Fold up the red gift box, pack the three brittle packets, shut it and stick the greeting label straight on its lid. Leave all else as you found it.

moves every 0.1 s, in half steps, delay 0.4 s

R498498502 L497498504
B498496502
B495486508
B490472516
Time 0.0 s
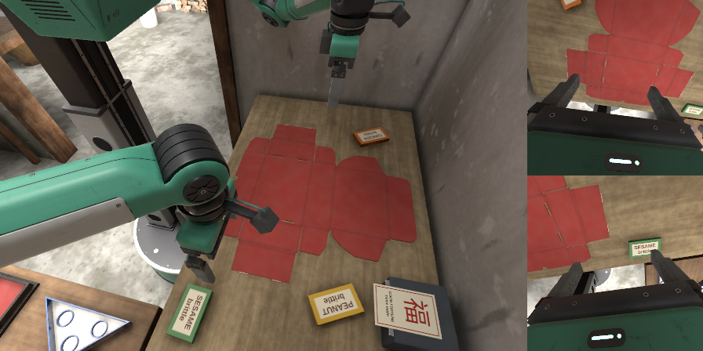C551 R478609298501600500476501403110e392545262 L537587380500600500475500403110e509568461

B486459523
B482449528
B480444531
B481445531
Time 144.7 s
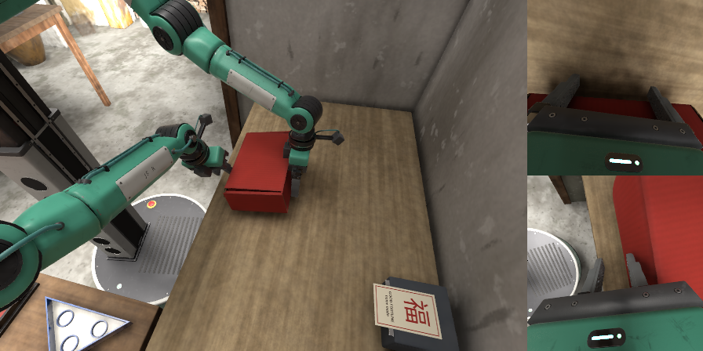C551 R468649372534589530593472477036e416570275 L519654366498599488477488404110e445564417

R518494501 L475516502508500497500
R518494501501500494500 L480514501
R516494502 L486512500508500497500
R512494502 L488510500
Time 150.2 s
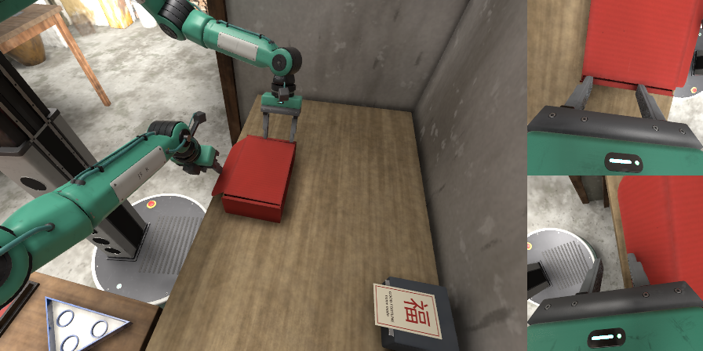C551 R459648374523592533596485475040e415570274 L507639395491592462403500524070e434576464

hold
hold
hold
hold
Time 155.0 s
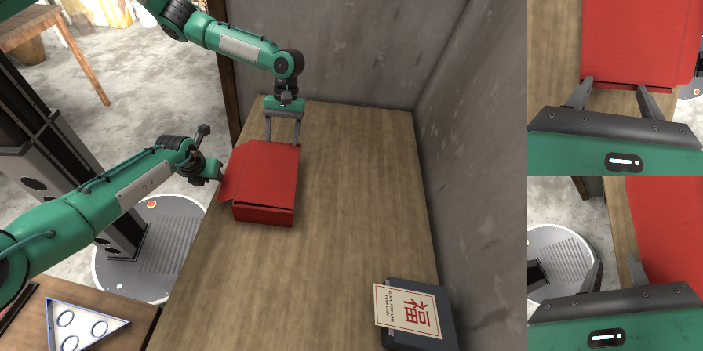C551 R460654370522592533596486476040e414569272 L509638391492593463403502524070e435576461

R490486511503552494500e455534532 L488490502498496502500
R494492511505552491500 L483496506498496502500
R498496512508550489500 L481498507498496500500
R503498510510548485500 L479498507498494500500
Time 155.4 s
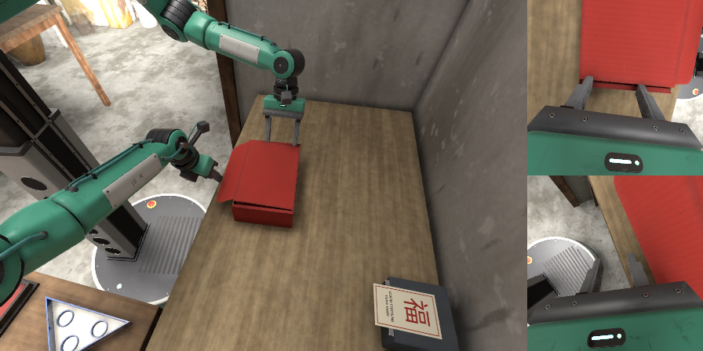C551 R458651371531592525584486448040e404576277 L508638391492593463403501524070e435576462

R506500511511550481500 L477498505498494500500
R507500509511550481500e450526551 L481498503498496500500
R509500509511548481500e458522554 L483500504
R513504508511548481540e461522559 L485500504498498502500
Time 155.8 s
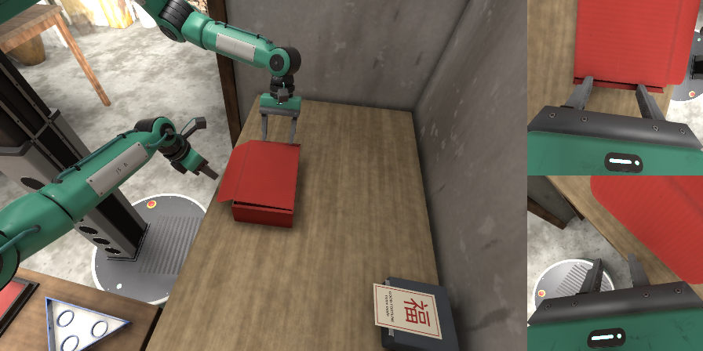C551 R458650374545588515558485420040e392584285 L505637392492592462402501521070e431578465

R521510509513544478540e467518562 L488498502498496502500
R531514509516542472538e475514561 L488498502
R535516507516540470500e485512562
R535516507514536472500
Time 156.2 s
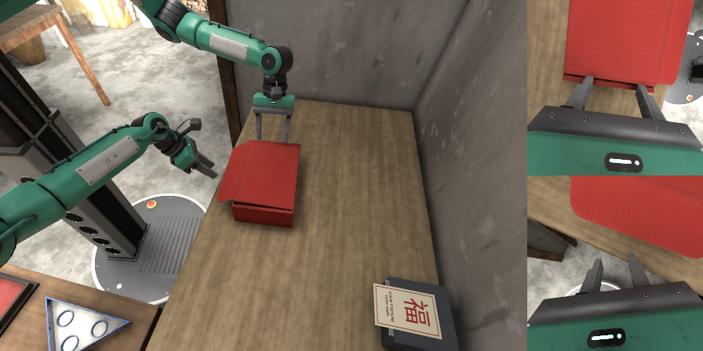C551 R460650375559581503523486404042e382589296 L501637393493592460402501518070e428579467

R522510503509522483500
hold
hold
hold
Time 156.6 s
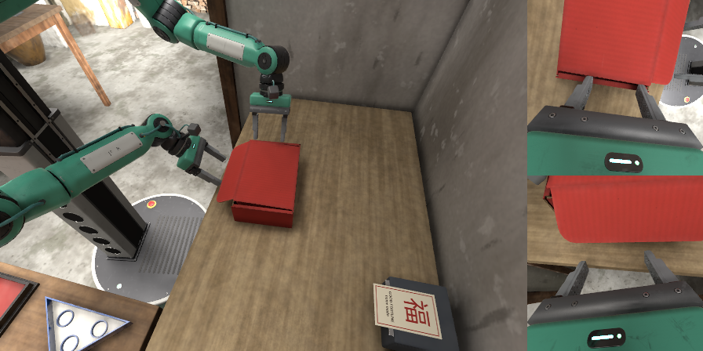C551 R467654377573568490489496401090e377592309 L500637393493591459401500516070e426580468

hold
hold
R505494497 L494506501
R509488493 L492514501
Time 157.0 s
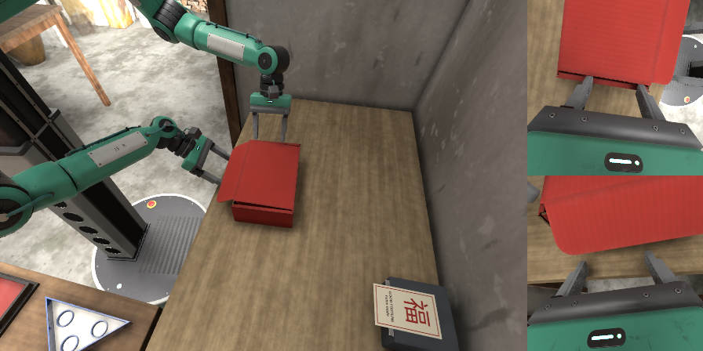C551 R469654377575564487483500401090e377592311 L500637393493591459401500516070e426580468

R511486492502500498500 L492520499
R509486491 L497524495
R505482495 L497522495502498498500
R502478498
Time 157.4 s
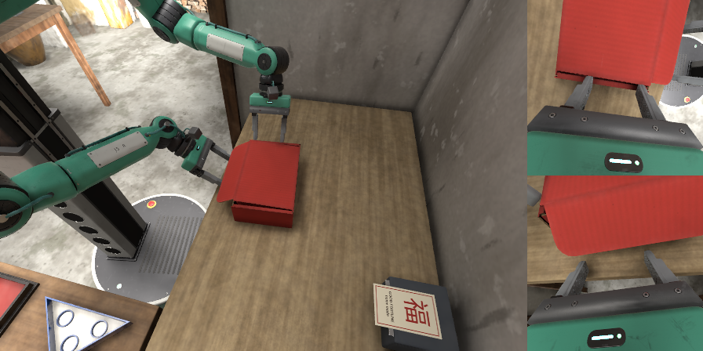C551 R470653377575565487483500401090e378592310 L499638393493591459401500516070e426580468

R502474498500500500500
R506470499
R506468499
R506468501
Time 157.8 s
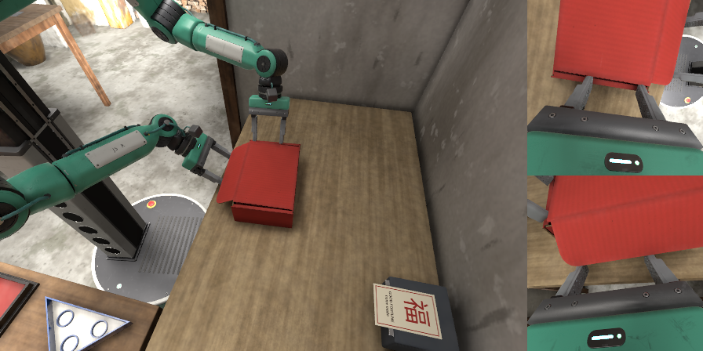C551 R470650376575565488484500401090e378591309 L499639393494591459401500516070e426580467

R508470501
R510470499e509500495
R508470497
R508470497
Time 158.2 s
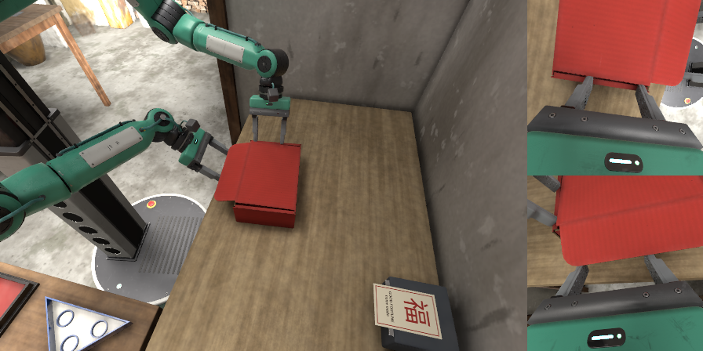C551 R469645376575565488484500401090e376591307 L500639393494591459401500515069e426580467

R507464497
R507460497
R504472499
hold
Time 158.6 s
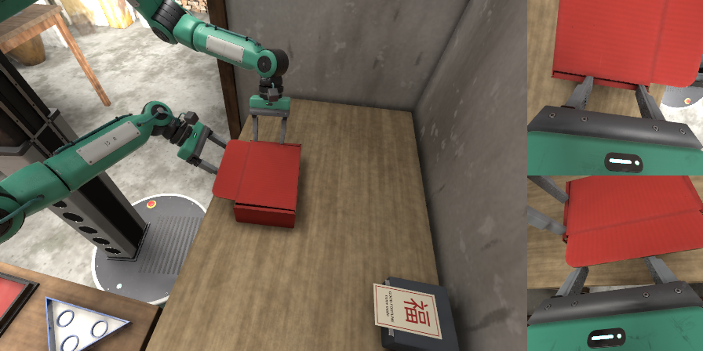C551 R470639376575565488484500401090e377591306 L500639393494591459401500515069e426580467

hold
R500496500
R502498498
R513500496 L492526499
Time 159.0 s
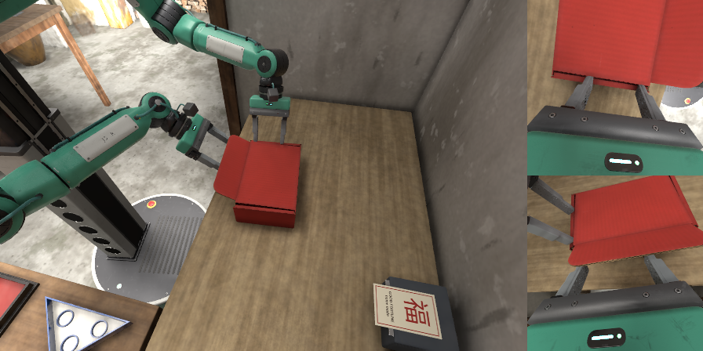C551 R471634376575565488484500401090e377591306 L500639393494591459401500515069e426580467

R525504494 L492528497
R531508492500500500500
R534510491500498500500e527498496
R536512491e529498496
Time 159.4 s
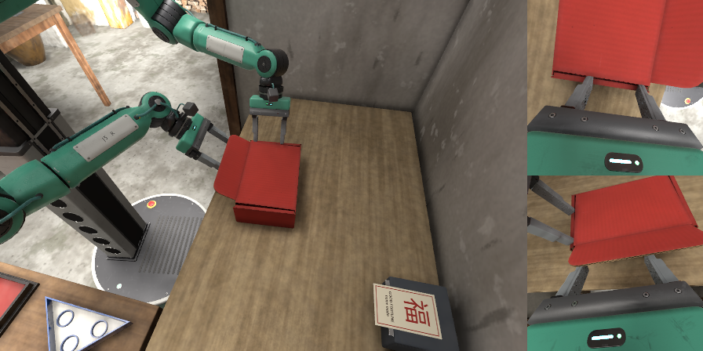C551 R472634375576564488484500401090e378591306 L500639393494591459401500515069e426580467

R538518491e526498502
R535512493e521498505
R531502492 L484530498502504502500
R510484499
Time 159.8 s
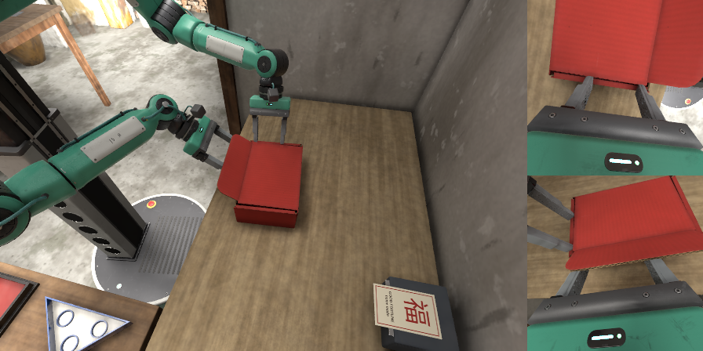C551 R476635374576564489485500401090e382591305 L500639393495591459401501515069e426580466

R504474499
R506466499
R508468497
L488528500
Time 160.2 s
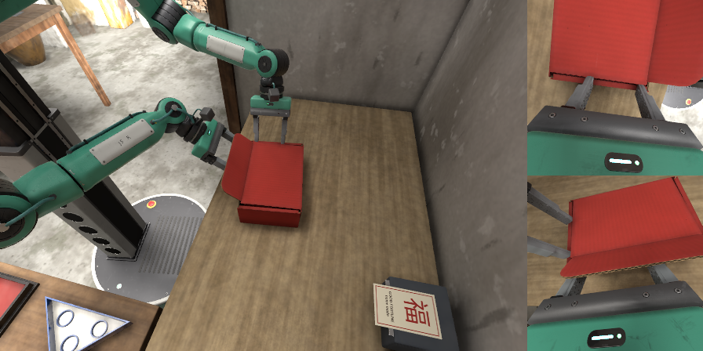C551 R481636374575565489486499401091e384591306 L500639393494591458401501515068e426580467

R508490497
hold
hold
hold
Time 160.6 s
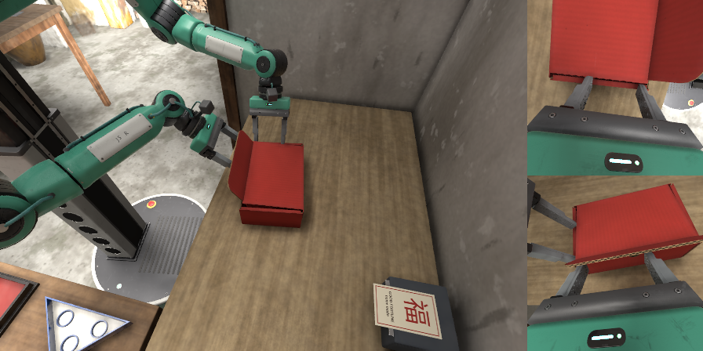C551 R481631374575565489486499401090e385590305 L500639393496591458401503515070e425580467

R496508497499504482500
R490520499497504467500
R490532501495502463500e483504504
R498534502495500465500
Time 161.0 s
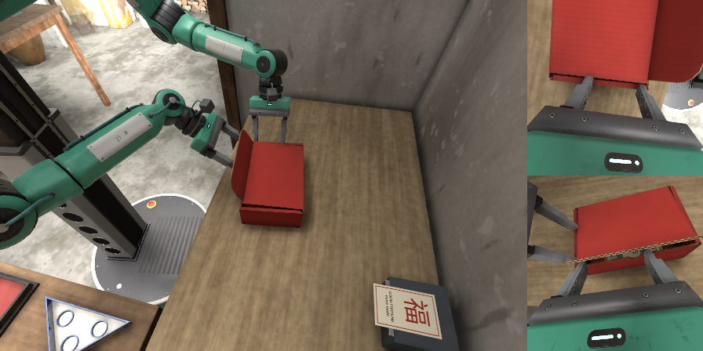C551 R481631374575565489486500401090e385590305 L500639393496591458401503515070e425580467

R500524500497500477500
hold
hold
R498500500
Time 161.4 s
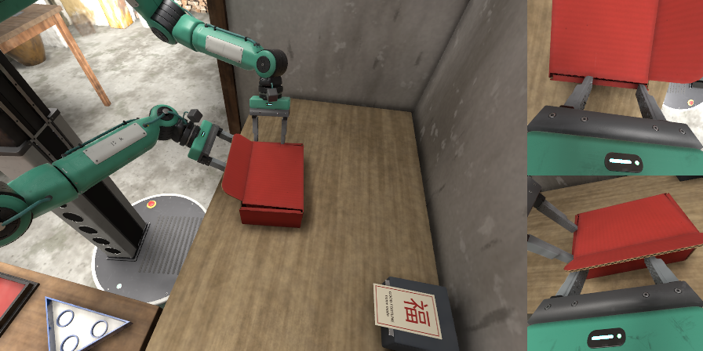C551 R480637374589544486485500401090e381591306 L500639393496591458401502515070e426580467

L488526500
R502500498500498500500 L490518501
R505502495500496500500 L492510503
R505502493500494500500 L493500503
R505500493 L496492501503500505500
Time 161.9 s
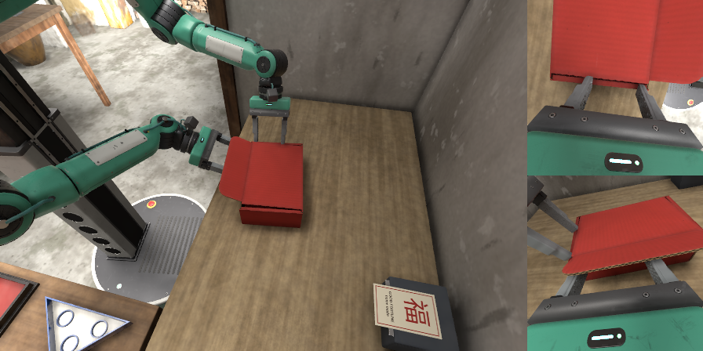C551 R480638374590540486484500401090e381591307 L500639393496591458401502515070e426580467

R505500495500496500500 L500490502502494502500
R505500495500496500500 L505496505500488500500
R501500496500496500500 L503514505
L500526500
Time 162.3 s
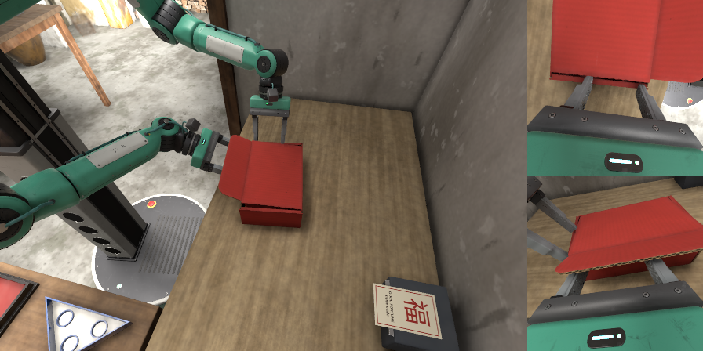C551 R482639373591541489487500401090e382591305 L500639393494591460401501516070e426580467

L498520498
L498520500502498500500
hold
hold
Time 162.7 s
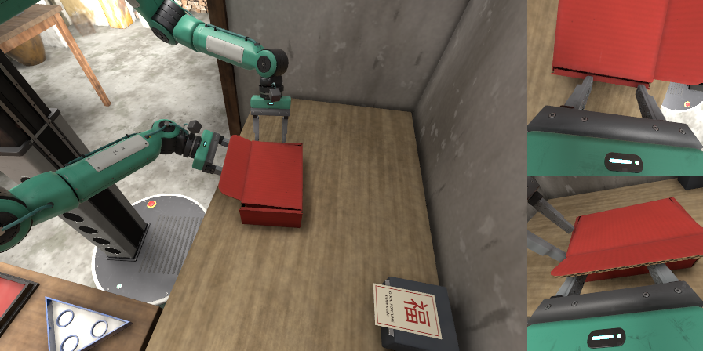C551 R482638372591541491490500401090e382590303 L501639394496591459401500510070e425580467

hold
hold
R502500498
hold
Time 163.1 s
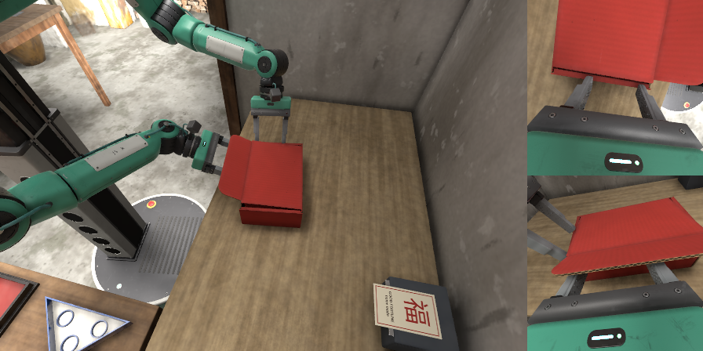C551 R482639372591541491490500401090e383590303 L501639394496591458401500510070e426580467

hold
R500500500
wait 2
R508498499
R516496498
R519490497
R515482496
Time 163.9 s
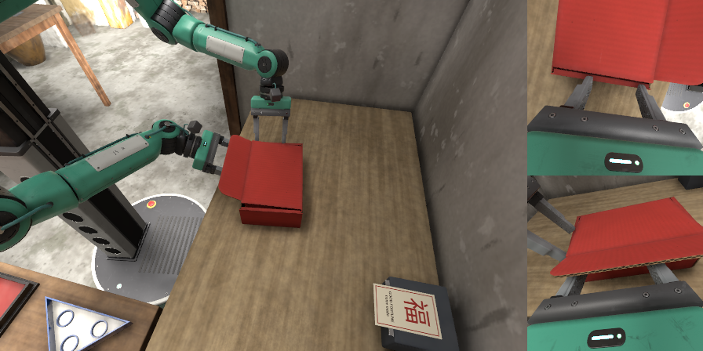C551 R482639372591541491490500401090e383590303 L501639394496591458401500510070e426580467

R517472496501500504500
R521466497501500508500
R523462497502500514500
R521462497501500520500e525494492
